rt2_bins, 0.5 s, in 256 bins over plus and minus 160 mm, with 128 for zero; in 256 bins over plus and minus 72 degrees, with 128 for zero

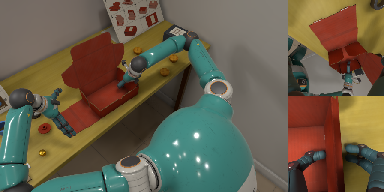R 519 -115 12, 43 -6 -90, -5 -100 4, 39, tips 0 -29 129, 12 27 131, -12 27 130. L 495 234 105, 3 -53 -85, 90 -36 25, 126, tips 0 101 126, 12 -102 129, -12 -103 128. Base. Camera -80 407 883, 42 -47 -78, -70 -71 5

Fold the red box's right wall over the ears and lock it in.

0 126 132 130 128 139 130 178 128 128 128 128 128 128 128 128 128 128 128 128 128 128 128 0 128 128 128 128 128 128 128 128 128 128 128 128
